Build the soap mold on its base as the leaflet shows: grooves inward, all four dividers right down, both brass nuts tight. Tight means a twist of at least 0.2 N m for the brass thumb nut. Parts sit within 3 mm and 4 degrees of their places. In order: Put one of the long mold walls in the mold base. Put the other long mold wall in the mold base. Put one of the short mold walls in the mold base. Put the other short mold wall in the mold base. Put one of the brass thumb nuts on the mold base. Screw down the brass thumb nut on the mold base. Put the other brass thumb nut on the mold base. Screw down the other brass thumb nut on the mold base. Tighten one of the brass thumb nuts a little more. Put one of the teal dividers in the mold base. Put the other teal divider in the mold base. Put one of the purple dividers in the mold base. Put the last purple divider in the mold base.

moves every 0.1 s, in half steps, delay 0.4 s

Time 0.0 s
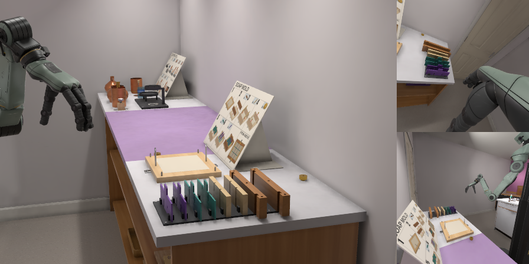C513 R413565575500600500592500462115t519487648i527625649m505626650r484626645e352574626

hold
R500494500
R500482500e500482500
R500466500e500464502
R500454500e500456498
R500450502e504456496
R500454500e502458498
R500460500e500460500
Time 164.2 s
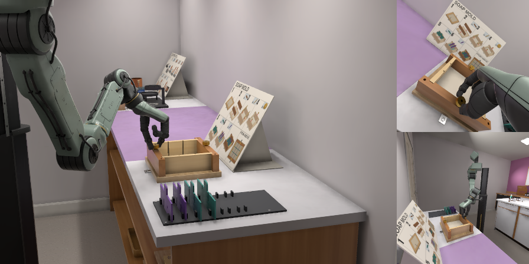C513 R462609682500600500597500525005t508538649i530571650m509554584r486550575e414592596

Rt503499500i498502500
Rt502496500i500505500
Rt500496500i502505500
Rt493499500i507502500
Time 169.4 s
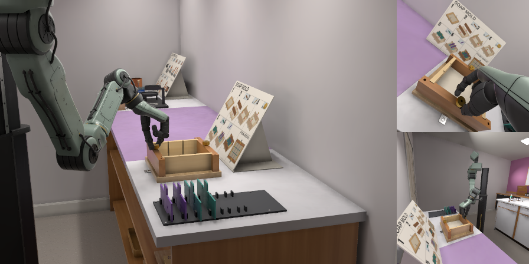C513 R461609682500600500597500525001t502541649i537568650m509554584r486550575e414592596

Rt510504499i495496498
Rt511505498i494496497
Rt512506498i494496497
Rt512507498i494495497
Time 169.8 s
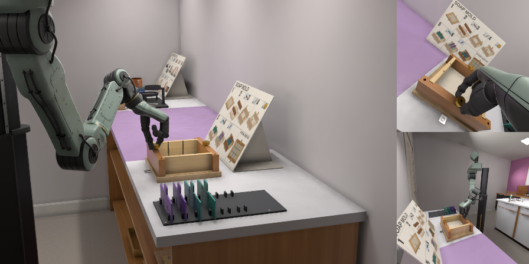C513 R461609682500600500597500525001t505541649i534568650m509554584r486550575e414592596

Rt510508498i495494498
Rt508508498i496493498
Rt504507498i498494498
Rt502501499i500499499
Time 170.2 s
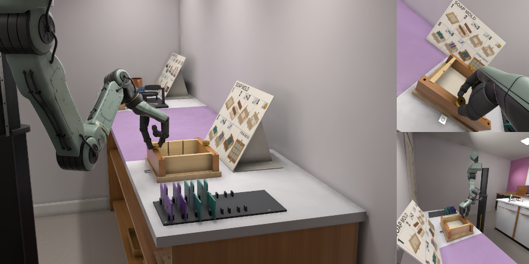C513 R462609682500600500597500525008t511536649i527573650m509554584r486550575e414592596

Rt501496500i501504500
Ri501505500
Rt501497500i500504500
Rt501498500i499502500
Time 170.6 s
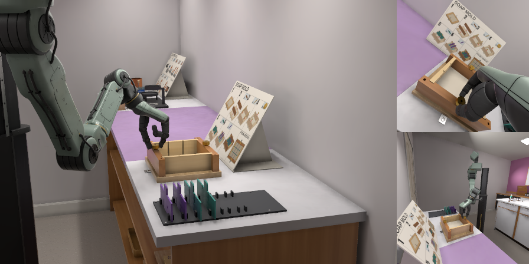C513 R462609682500600500597500525011t516534649i522575650m509554584r486550575e414592596

hold
hold
Rt500501500m500499502r500500501
Rt501501500i498501500m499499505r500498505
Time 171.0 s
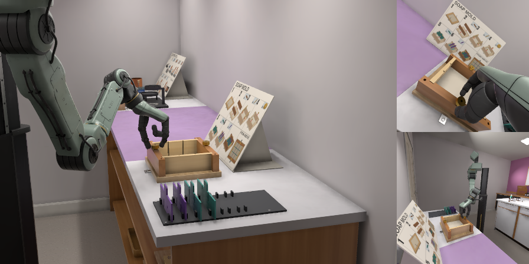C513 R461609682500600500597500525017t518530649i522580650m509554584r486550575e414592596

Rm499499505
R500502500t501503500i499499500
R500504500t501506500i501496500r500500501
R500506500
Rt501500500i500495500
Rt500499500i500496500
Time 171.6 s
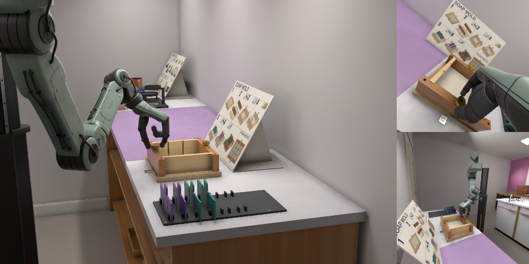C513 R461609682500600500597500525017t519531649i520581650m508552588r486548579e414592596

Ri500495500
Rt500505499i500498499
Rt501506499i501495499m500500501r500500501
Rt500497500i500504500m500501503r500500503
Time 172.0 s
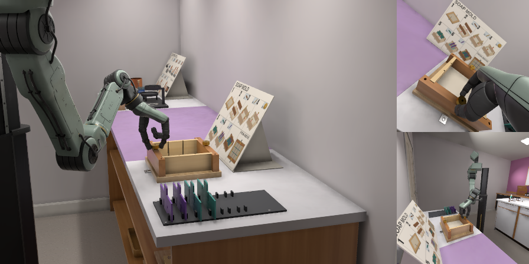C513 R461610682500600500597500525012t519534649i521577650m508552589r486548580e414592596

Rt499494500i501506500m500501504r500500504
Rt494496500i506504500m500501504
Rt487501500i512499500m500501503r500501503
Rt483507500i515493500m500501502
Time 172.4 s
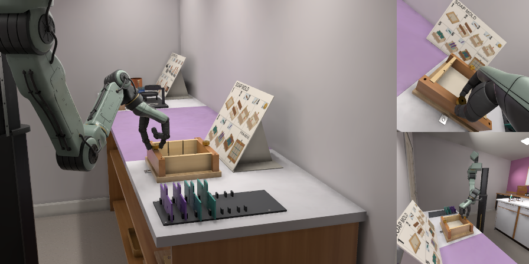C513 R462610682500600500597500525011t519534649i521576650m508552590r486548580e414592596

Rt486509500i513491500m500501502r500501502
Rt495509500i505491500m500500502r500500502
Rt504510500i498491499
Rt508510500i494490498m500500501
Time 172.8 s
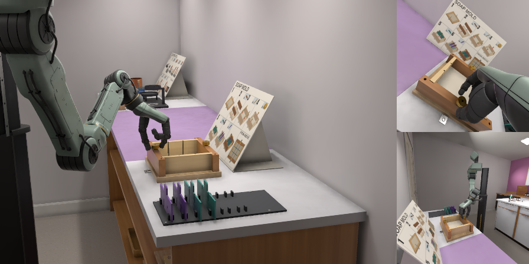C513 R462610682500600500597500525017t510530649i531579650m508554595r486549585e414592596

Rt509506500i495494498m500501501r500500501
Ri496497499
R500500500t508504499i496498498
Rt509503499i495498498m500500501
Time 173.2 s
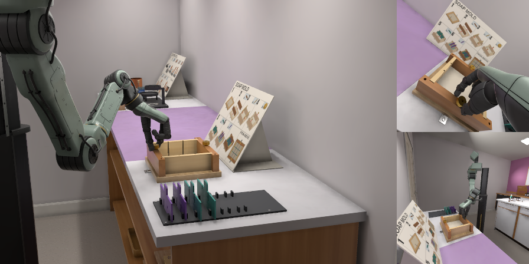C513 R462610682500600500597500525001t502541649i537567650m508554597r486549587e414592596

Rt511503499i494498498r500500501
Rt511504498i493497498
Rt512505498i493496498
Rt511506498i494495498
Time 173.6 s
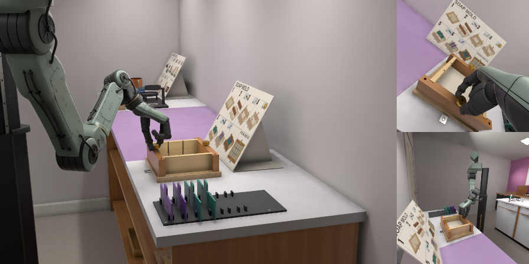C513 R461610682500600500597500525003t505540649i534568650m508555598r486549588e414592596

Rt509507498i495494498
Rt504498500i496502500
Rt502496500i498505500
Rt501494500i500506500
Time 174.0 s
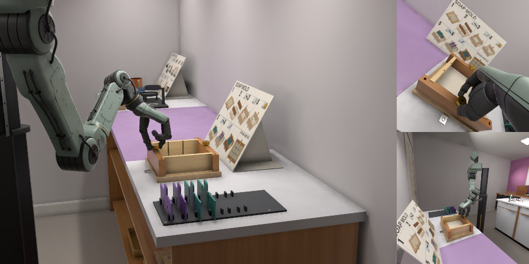C513 R462610682500600500597500525009t513535649i527573650m508555599r486549588e414592596

Rt497496500i504504500
Rt490500500i510500500
Rt484506500i515494500
Rt484509500i514491500
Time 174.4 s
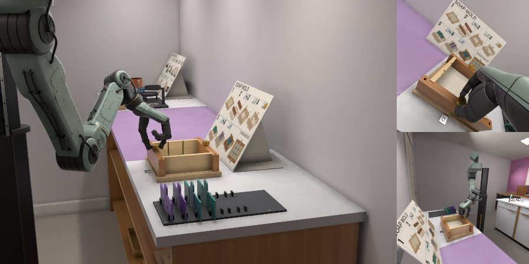C513 R461610682500600500597500525016t519532649i521578650m508555599r486549588e414592596

Rt491509500i508491500
Rt500509500i500492499
Rt507510499i495491498
Rt508509499i494491498
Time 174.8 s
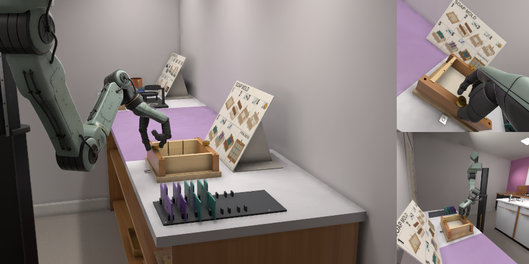C513 R461610682500600500597500525015t506532649i535577650m508555599r486549588e414592596

Rt508504500i496496499
Rt508503500i496497499
Rt509503500i495498498
Rt510503499i494498498
